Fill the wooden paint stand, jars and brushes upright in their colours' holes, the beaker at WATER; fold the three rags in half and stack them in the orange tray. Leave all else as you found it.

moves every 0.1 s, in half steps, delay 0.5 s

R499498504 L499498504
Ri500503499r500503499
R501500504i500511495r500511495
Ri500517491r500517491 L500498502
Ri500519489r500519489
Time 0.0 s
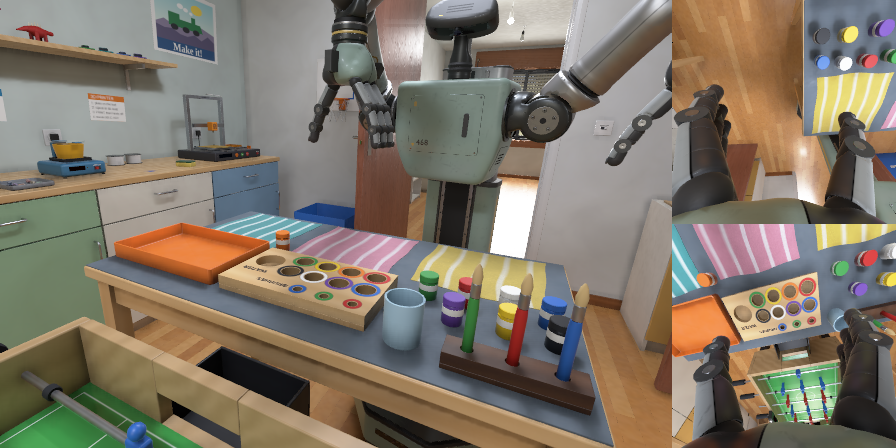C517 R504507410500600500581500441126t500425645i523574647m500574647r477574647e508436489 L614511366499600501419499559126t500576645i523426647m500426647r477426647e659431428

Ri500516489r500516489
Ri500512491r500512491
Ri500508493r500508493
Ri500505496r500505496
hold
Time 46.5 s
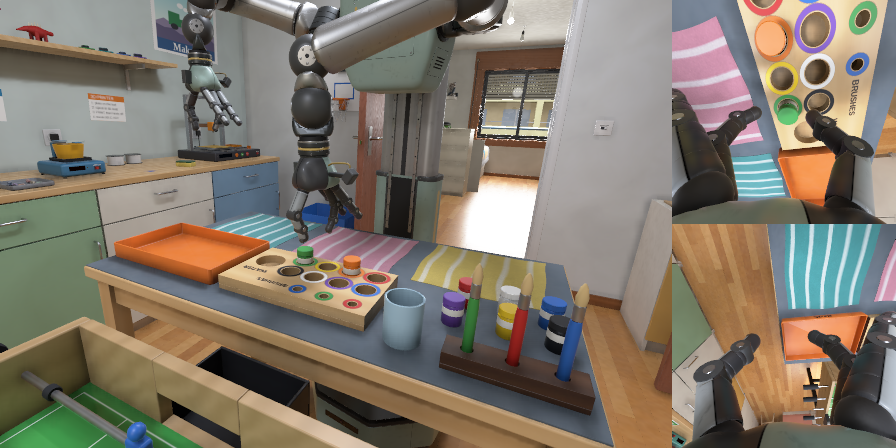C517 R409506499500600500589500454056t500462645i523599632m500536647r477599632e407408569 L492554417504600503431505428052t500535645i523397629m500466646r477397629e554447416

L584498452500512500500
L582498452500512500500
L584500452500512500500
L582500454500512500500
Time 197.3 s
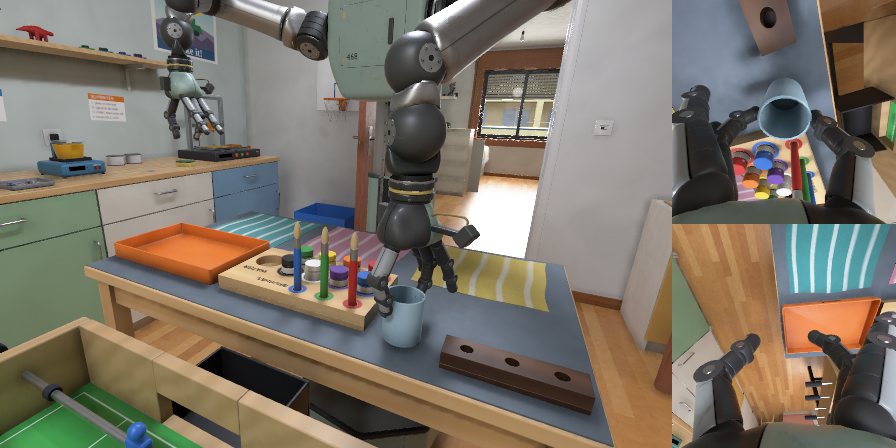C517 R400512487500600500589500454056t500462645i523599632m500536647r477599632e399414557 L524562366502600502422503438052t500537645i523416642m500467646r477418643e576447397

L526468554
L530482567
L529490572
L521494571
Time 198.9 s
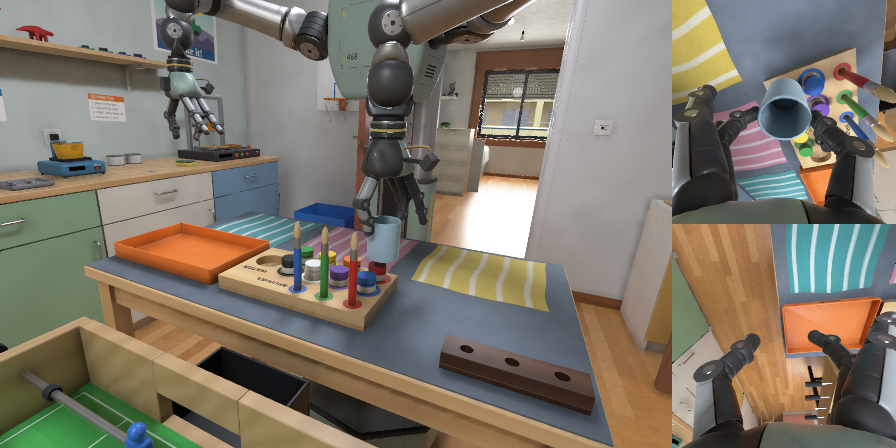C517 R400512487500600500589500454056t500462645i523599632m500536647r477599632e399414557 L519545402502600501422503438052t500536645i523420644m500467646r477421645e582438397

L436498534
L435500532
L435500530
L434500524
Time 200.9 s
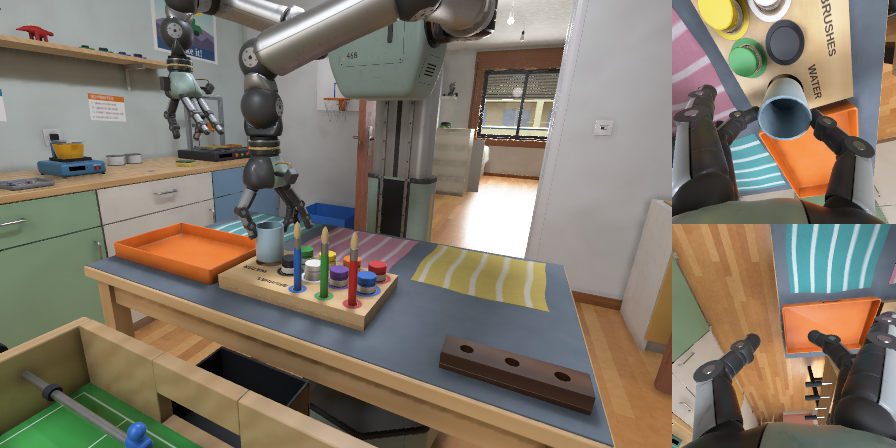C517 R400512487500600500589500454056t500462645i523599632m500536647r477599632e399414557 L465555423502600502422503438052t500536645i523420644m500467646r477421645e529449412

L504500499
L504502499
L504504497
L504506499
L504508501
L504508501
L504506499
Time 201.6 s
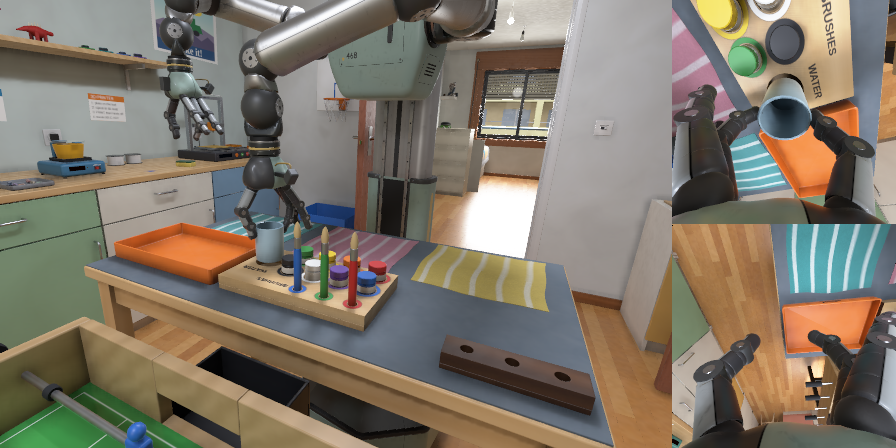C517 R400512487500600500589500454056t500462645i523599632m500536647r477599632e399414557 L465555423502600502422503438052t500536645i523420644m500467646r477421645e529449412

hold
L502500502
L502500502
hold
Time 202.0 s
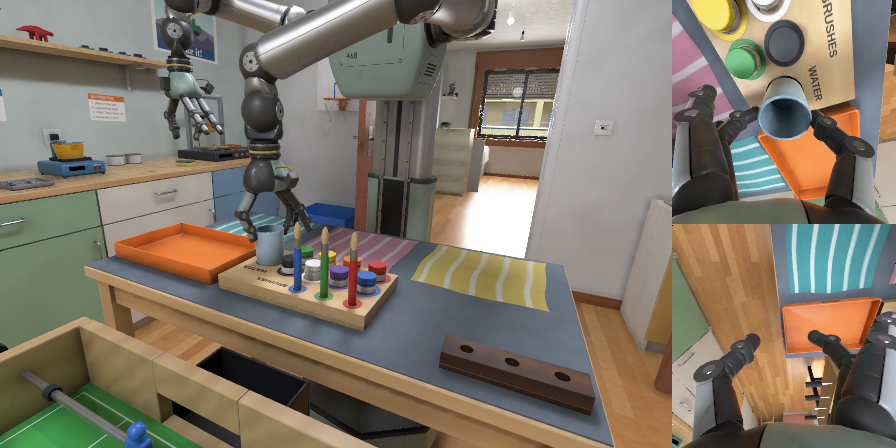C517 R400512487500600500589500454056t500462645i523599632m500536647r477599632e399414557 L465557422502600502422503438052t500536645i523420644m500467646r477421645e529450412

hold
hold
L502500502
L502502502
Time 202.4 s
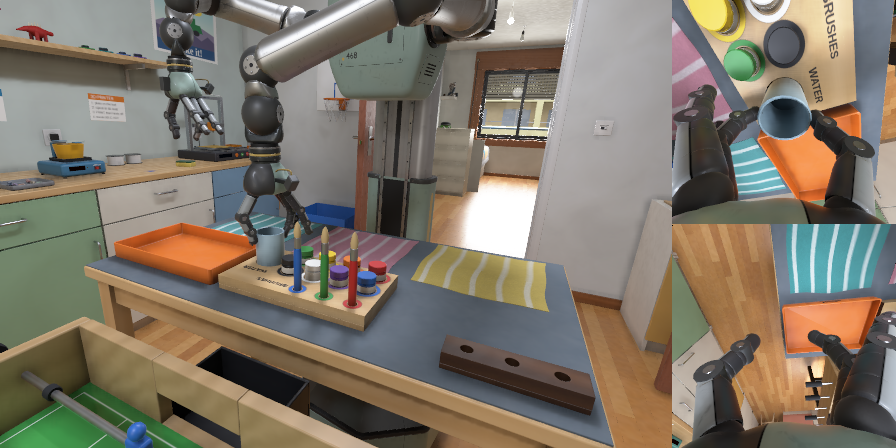C517 R400512487500600500589500454056t500462645i523599632m500536647r477599632e399414557 L465558422502600502422503438052t500536645i523420644m500467646r477421645e529450412

L504504501
L504508499
L502510500
L502508502
L504506501
hold
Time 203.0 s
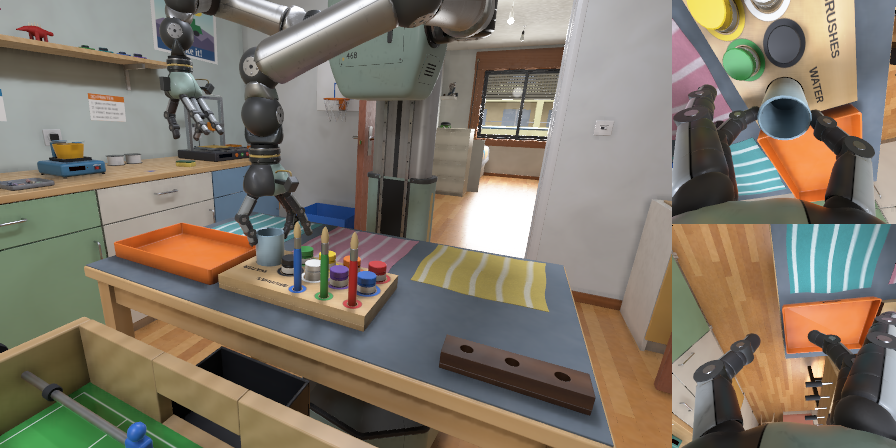C517 R400512487500600500589500454056t500462645i523599632m500536647r477599632e399414557 L465559423502600502422503438052t500536645i523420644m500467646r477421645e529451413

L504500499
hold
hold
Lt500489498i500501500m500515497r500501500
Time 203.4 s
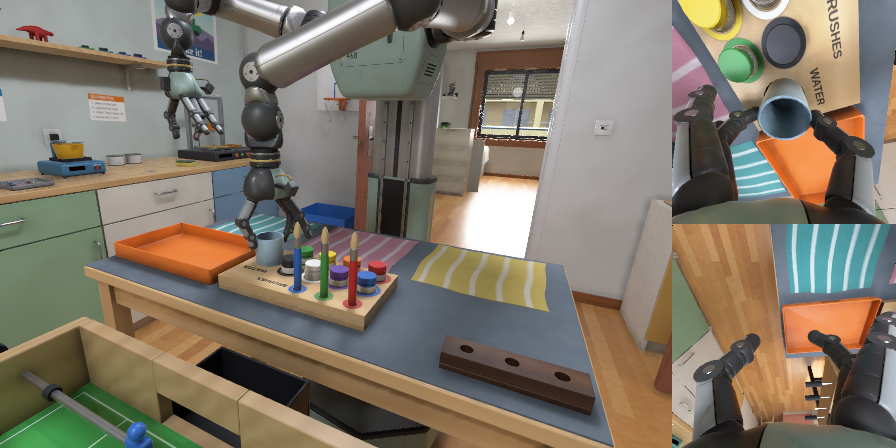C517 R400512487500600500589500454056t500462645i523599632m500536647r477599632e399414557 L465561423502600502422503438052t500536645i523420644m500467646r477421645e528452413

Lt500496500m500505500
Lt500501500i500499500m500499500r500499500
Li500499500r500499500
Lt500501500
L502500502t500501500m500500499
Lt500503500m500498500
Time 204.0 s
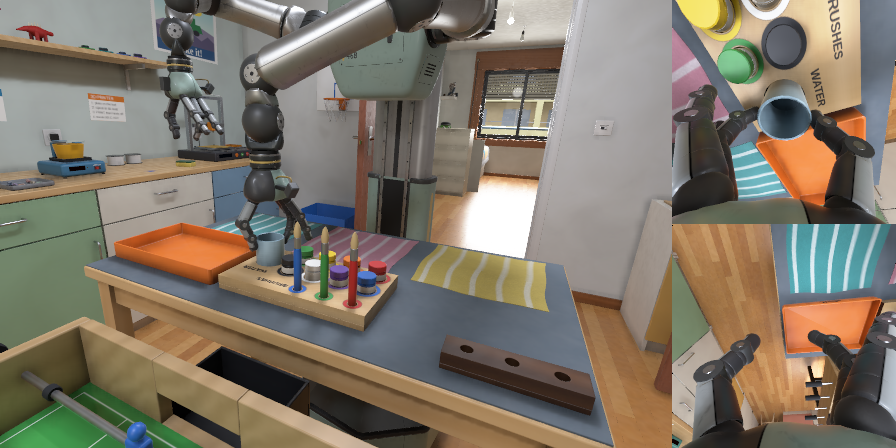C517 R400512487500600500589500454056t500462645i523599632m500536647r477599632e399414557 L465561422502600502422503438053t500536645i523420645m500466646r477422645e528452413

Lt500508500i500493496m500493500r500492496
Lt500510500i500488493m500490500r500486492
Lt500507500i500487492m500492500r500482489
Lt500504500i500489492r500487491
Li500492494r500490492
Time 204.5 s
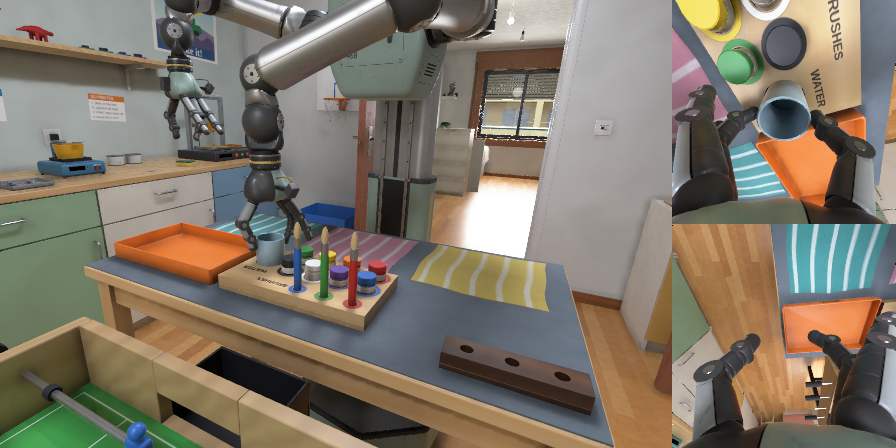C517 R400512487500600500589500454056t500462645i523599632m500536647r477599632e399414557 L465561422502600502422503438057t500538645i523419644m500464646r477421645e528453413

Li500492493
Li500494495r500497498
Lr500496496
Li500496496
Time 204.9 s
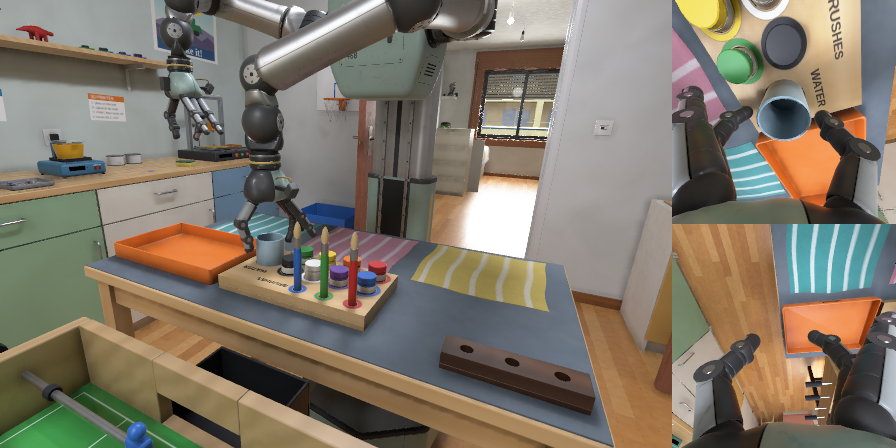C517 R400512487500600500589500454056t500462645i523599632m500536647r477599632e399414557 L465561422502600502422503438074t500546645i523407637m500455646r477405636e528453413

Li500498498r500497497
hold
Li500497497
hold
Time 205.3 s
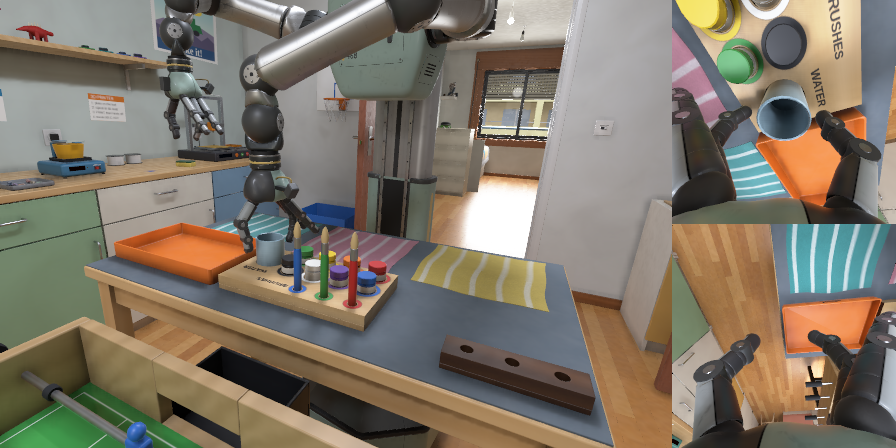C517 R400512487500600500589500454056t500462645i523599632m500536647r477599632e399414557 L465561422502600502422503438075t500547645i523400632m500454646r477401632e528453413

hold
L504492499
L504486499
L502476502
L502468502
L502456502e499470496
L502450502500496500500
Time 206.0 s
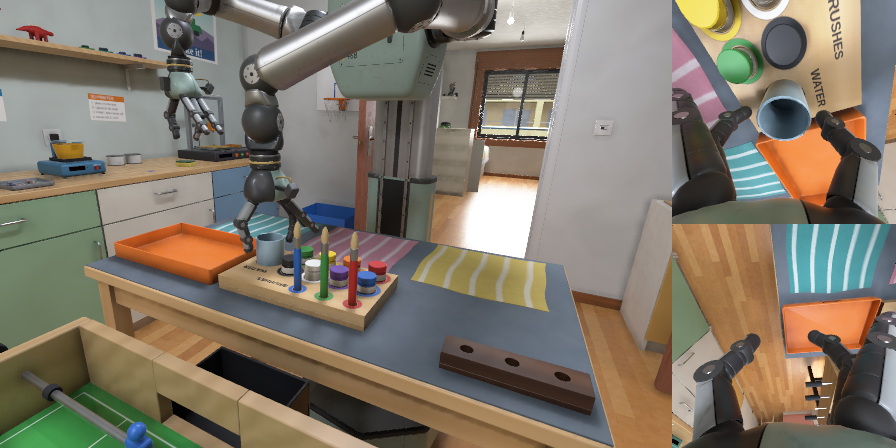C517 R400512487500600500589500454056t500462645i523599632m500536647r477599632e399414557 L465561422502600502422503438076t500547645i523399631m500454646r477398629e528453413

L502450502498484500500
L502456502498474502500
L504456499498470502500e505476493
L502456502498470502500e502462498
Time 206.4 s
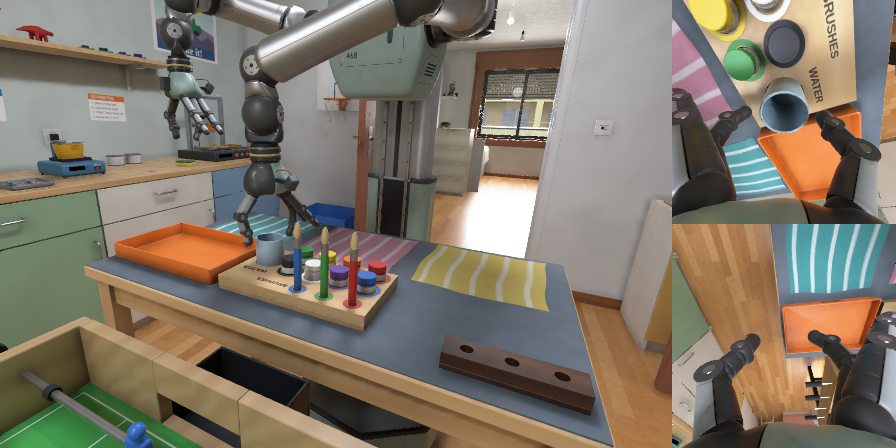C517 R400512487500600500589500454056t500462645i523599632m500536647r477599632e399414557 L465557422502600502422503438076t500547645i523399631m500454646r477398629e529450412

L502458502498470500500e498466498
L502460502500472500500e502470498
L502466502500478502500e502470500
L504472499500482500500e498478502
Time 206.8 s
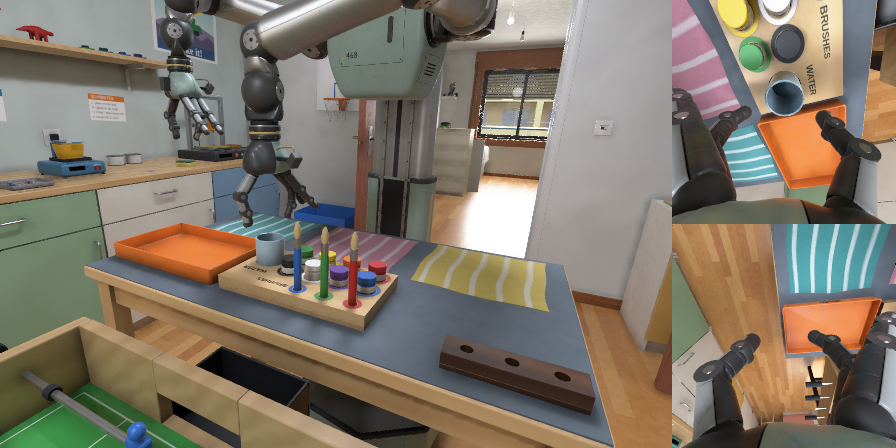C517 R400512487500600500589500454056t500462645i523599632m500536647r477599632e398414557 L465547422501600501429502430076t500547645i523399631m500454646r477398629e531444410

L504482499500488500500e496488503
L502490502500492500500
L502494502
hold
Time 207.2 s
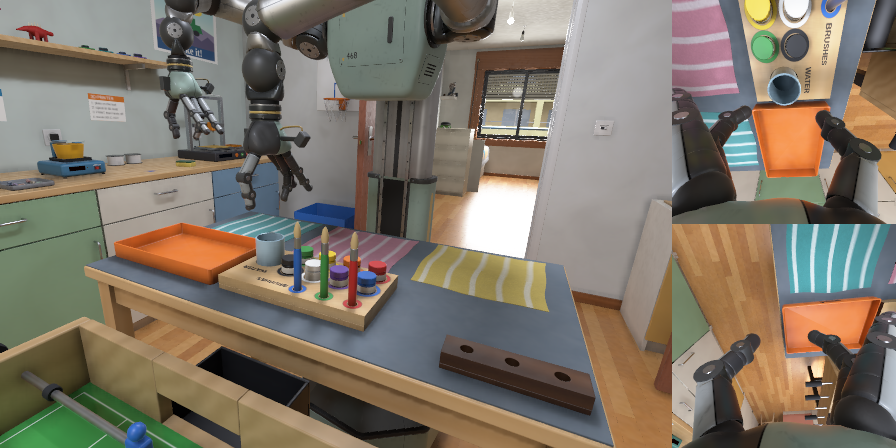C517 R400512487500600500589500454056t500462645i523599632m500536647r477599632e399414557 L465538422500600500446500416076t500547645i523399631m500454646r477398629e532437410

hold
B500499500
B499492500
B498479500
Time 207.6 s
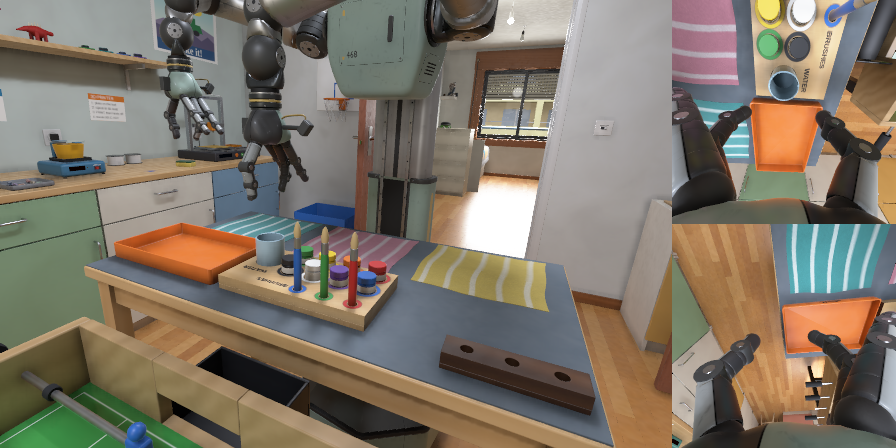C517 R400512487500600500589500454056t500462645i523599632m500536647r477599632e398413557 L465534422500600500455500411076t500547645i523399631m500454646r477398629e532433409

B496464500
L494496509498500500500 B495454500
B494451500
B494454500
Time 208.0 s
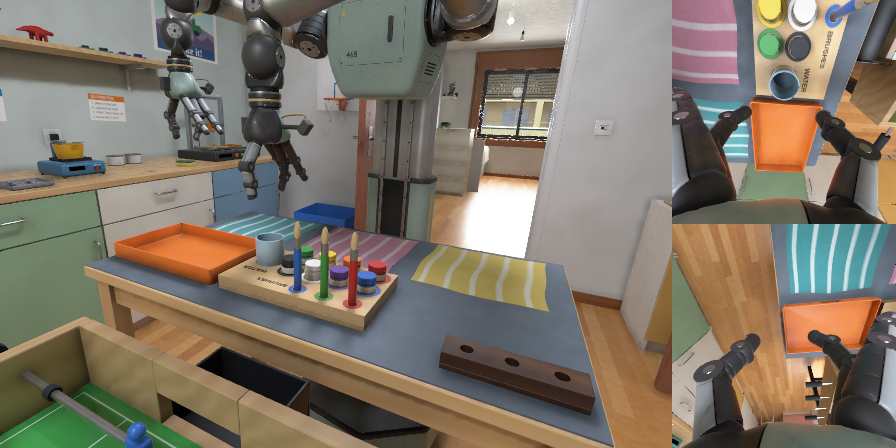C517 R400512487500600500589500454056t500462645i523599632m500536647r477599632e398413557 L465534423500600500455500411076t500547645i523399631m500454646r477398629e532433410

B495462500
B497476500
B499491500
hold
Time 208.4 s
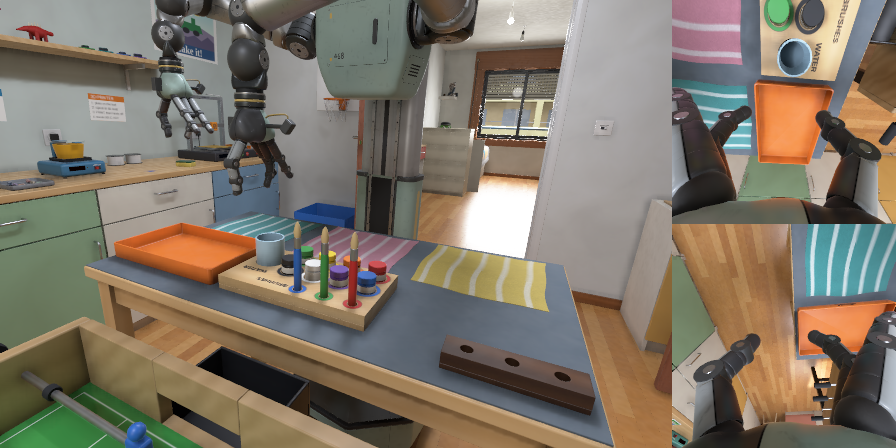C517 R388512498500600500589500454056t500462645i523599632m500536647r477599632e388413566 L454534433500600500455500411076t500547645i523399631m500454646r477398629e522433419

hold
hold
hold
hold
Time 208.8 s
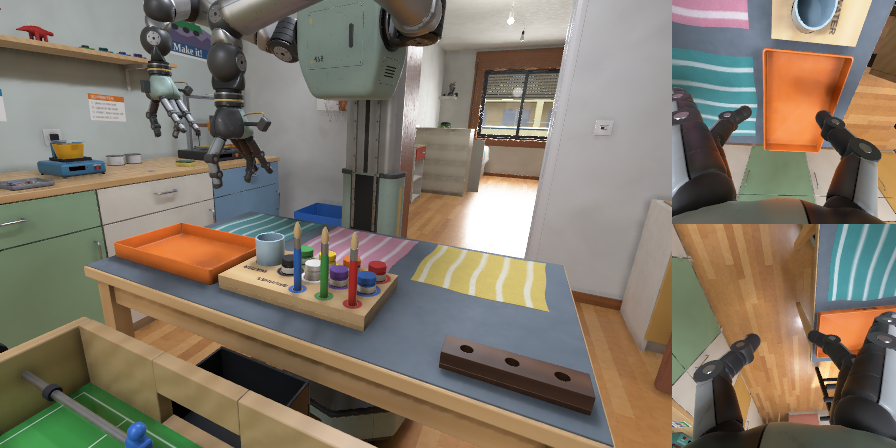C517 R377512509501600499589499454056t500462645i523599632m500536647r477599632e376413577 L442534444500600499455499411076t500547645i523399631m500454646r477398629e511433430

hold
hold
hold
L504498499t500501500i500497497
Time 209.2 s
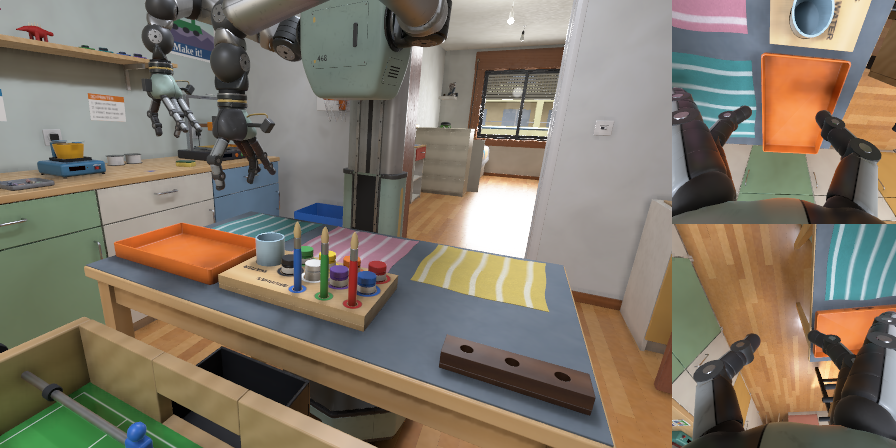C517 R379511507500600500589500454056t500462645i523599632m500536647r477599632e376413577 L444534442500600500455500411076t500547645i523399631m500454646r477398629e511433430

R502498502 Lt500505501i500502501m500495501r500504503
L501498504t500511503i500509507m500488502r500513510
Lt500523501i500518511m500477501r500522514
Lt500523500i500521511m500478500r500523514
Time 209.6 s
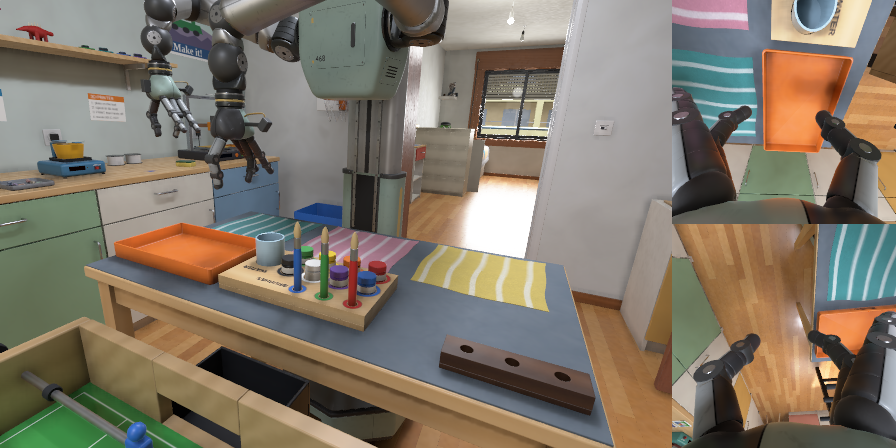C517 R378512508500600500589500454056t500462645i523599632m500536647r477599632e376413578 L443534443500600500455500411076t500547645i523399631m500454646r477398629e510433430

Lt500515498m500485498
Lt500509498r500509504
hold
Lm500499500
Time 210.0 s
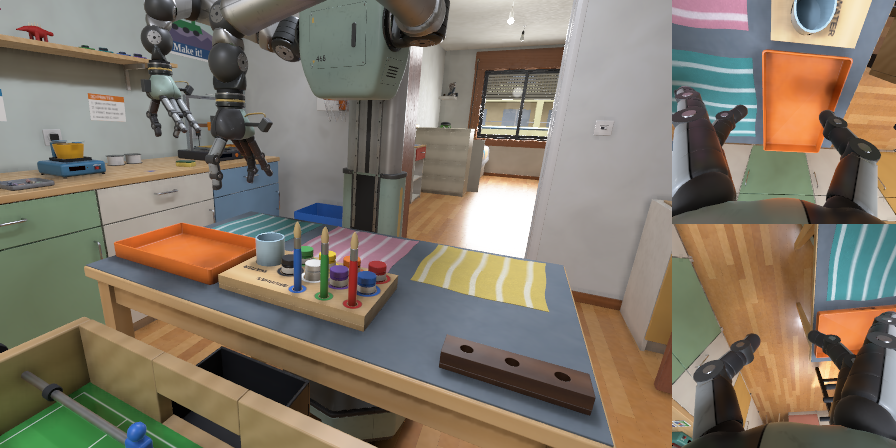C517 R378512508500600500589500454056t500462645i523599632m500536647r477599632e376413577 L443534443500600500455500411091t500555647i523408638m500446648r477405635e510433430

Ri500504497r500504497
Rt500493502i500499501m500507502r500499501
Rt500480503i500490507m500516502r500490507
Rt500471502i500482512m500529501r500482512
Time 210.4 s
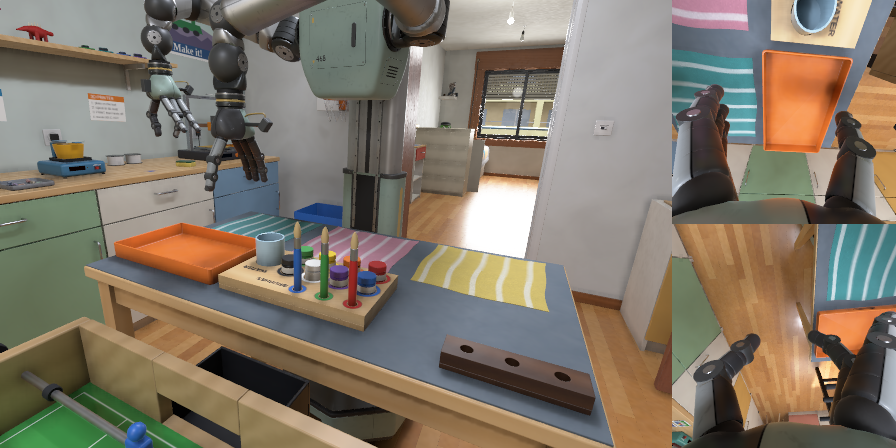C517 R378512508500600500589500454056t500462645i523599632m500536647r477599632e376413577 L443534443500600500455500411126t500573646i523426647m500427647r477425647e510433430

Rt500469498i500477513m500527499r500477513
Ri500483509m500518498r500483509
Rt500487497m500512498
hold
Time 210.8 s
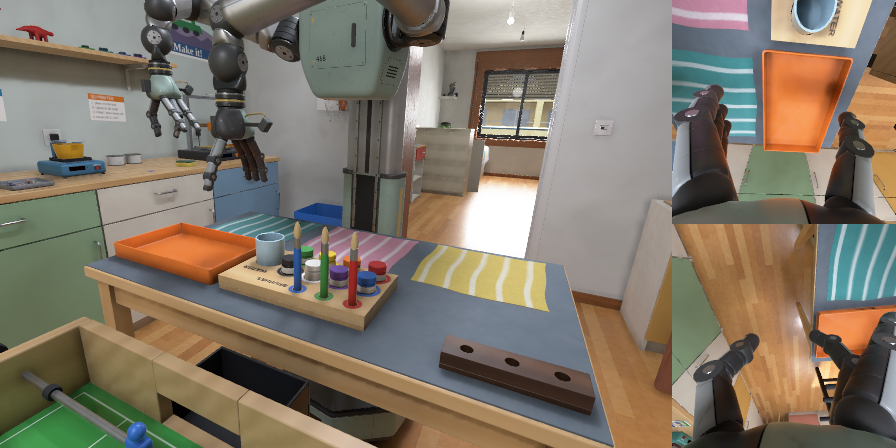C517 R378512508500600500589500454063t500459646i523600632m500540648r477600632e376413577 L443534443500600500455500411126t500576645i523426647m500426647r477426647e510433430

Rt500497499
Rt500501500i500497500m500498500r500497500 Lt500498500i500502500m500502500r500502500
R506500501500498500500t500505500i500494500m500494500r500494500 L505498503t500494500i500506500m500505500r500506500
R509502502500494500500t500508500i500491500m500491500r500491500 L505500505t500491500i500509500m500508500r500508500
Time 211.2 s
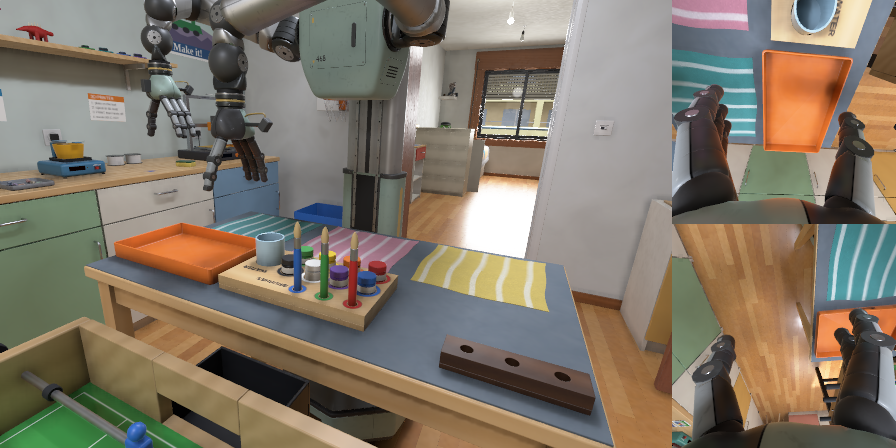C517 R378512508500600500589500454123t500428646i523577646m500569648r477577646e376413577 L443534443500600500455500411126t500576645i523426647m500426647r477426647e510433430

R515506501500488500500t500510499i500490499m500490499r500490499 L508500509t500490500i500510500m500510500r500510500
R518508500500484500500t500509499i500490499m500490499r500490499 L511502512t500490500i500510500m500510500r500510500
R525512501500480500500t500508499i500490499m500490499r500490499 L512502516t500492500i500510500m500510500r500510500
R527514501500474502500t500507500i500490500m500490500r500490500e496512491 L512502518t500494500i500510500m500510500r500510500
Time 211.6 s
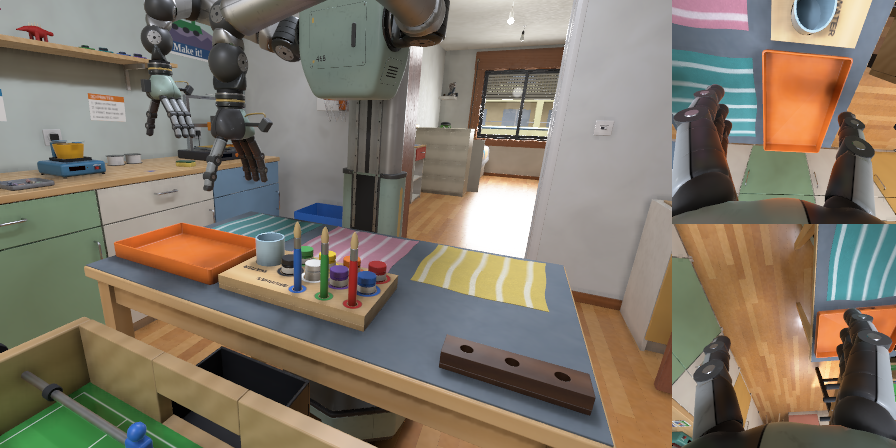C517 R378512508500600500589500454126t500426645i523572647m500572647r477572647e376413577 L443534443500600500455500411126t500575645i523427647m500428647r477428647e510433430

R531518502500470502500t500506500i500490500m500489500r500490500e494522489 L515504521t500494500i500511500m500510500r500511500
R535520501500466500500t500507500i500489500m500489500r500489500e494520489 L517506525t500494500i500511500m500511500r500511500
R537522500500466500500t500508500i500489500m500489500r500489500e497508484 L518506529t500492499i500511500m500511500r500511500
R537522500500466500500t500509499i500488500m500489500r500488500e498504482 L521506532t500492499i500511500m500511500r500511500
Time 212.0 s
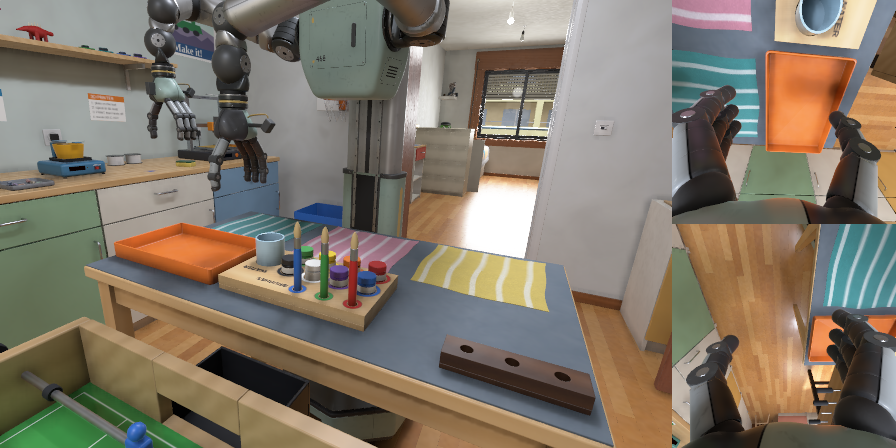C517 R381514508501600500593499463105t500437645i523559646m500559647r477559646e376414577 L444534445500600500455500411105t500563646i523440647m500440647r477440647e511433430

R537520500500464500500t500509499i500488500m500488500r500488500 L523506534t500491500i500512500m500511500r500511500
R537520500498464500500t500510500i500495500m500495500r500495500e497516484 L524508538t500491500i500510500m500510500r500505500
R537522502498466500500t500510500i500495500m500495500r500495500e495524487 L525510542t500490500i500505500m500505500r500505500
R535522503500466500500t500510500i500496500m500496500r500496500e496520482 L527510543t500490500i500503500m500504500r500504500
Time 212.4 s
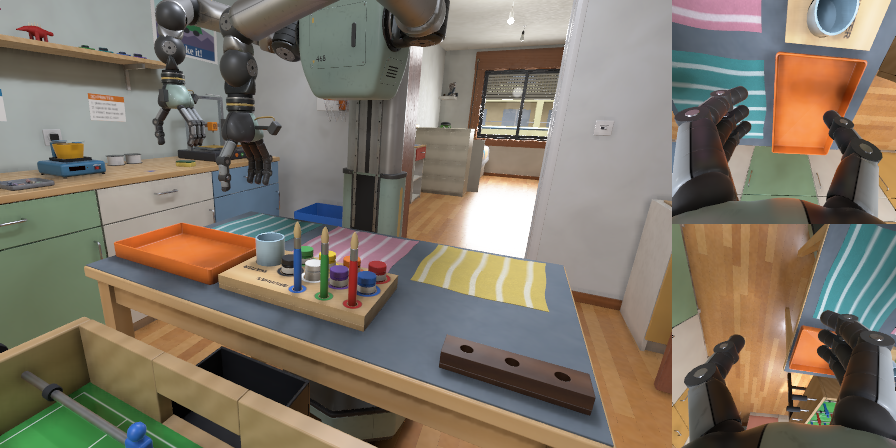C517 R387518508500600500599500486085t500444645i523547646m500546646r477547646e375417575 L447536450500600500455500411086t500556646i523453647m500453647r477453647e512434429

R535522501500464500500t500510500 L527510543t500490500
R537520500500464500500t500504500i500497500m500497500r500497500 L527508541t500500499m500502499
R537522500500464502500t500514498i500491499m500491499r500491499e497516478 L527510543t500491499i500506499m500506499r500507499
R537522500500466502500t500502500i500499500m500499500r500499500e496526480 L527510543t500498500i500501500m500501500r500501500
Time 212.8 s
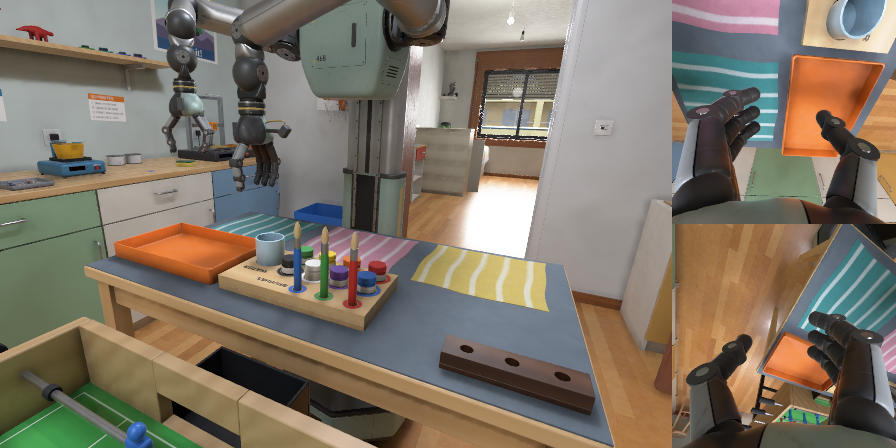C517 R395523508500600500599500513064t500454645i523536646m500536646r477536646e375419572 L452537458500600500455499411064t500547645i523466647m500465647r477464647e513435429

R537522500500464500500t500504500i500499500m500499500r500499500 L525512544t500498500
R535520501498464500500t500498501i500504501m500504501r500504501 L525514542t500498500i500498500m500498500r500498500
R535522501498466500500m500503500 L525520540
R537522500500466500500i500502500r500502500 L522528536
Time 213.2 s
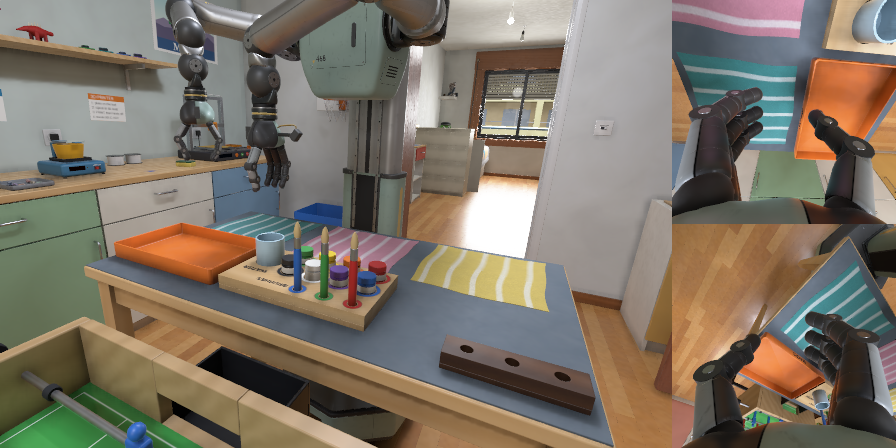C517 R402528508500600500592500539051t500463645i523532646m500532647r477532646e374422568 L457540467500600499455499411054t500539645i523468647m500468647r477467647e512438429

R537522500500464500500 L518532529
R535522501500464500500 L515534521
R531520502500466500500 L514534519
R527522503500468502500 L512534516e495520505
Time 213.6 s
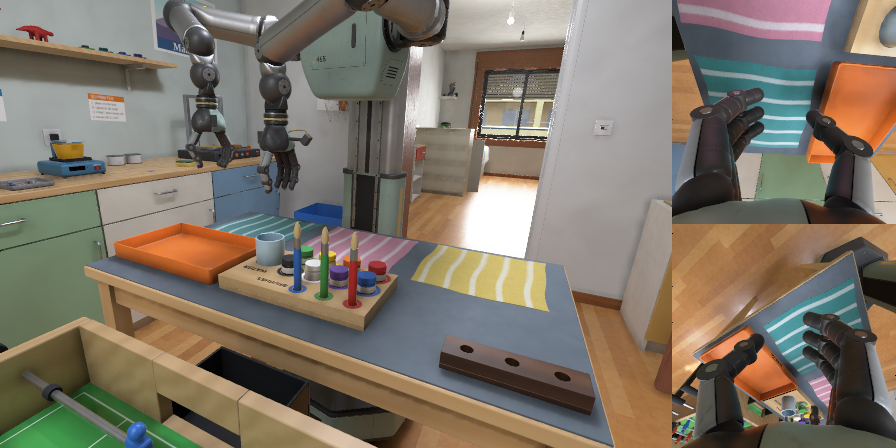C517 R409534508500600500579500562046t500467645i523530647m500530647r477530647e374426564 L462543476500600500455500411049t500535645i523469647m500469647r477468647e511441430

R531532502500474500500 L511530514
R535546501500482500500 L509526512
R531556502 L508522511
R525556501 L508518509
